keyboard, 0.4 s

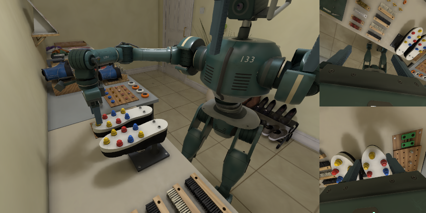R -238 335 484, 1 100 -1, -53 1 84, 71. L 136 46 225, 0 100 0, -74 0 68, 110. Base. Camera 527, 0 52 86, 100 -1 0

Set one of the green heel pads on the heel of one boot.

R> a24 r11 w71
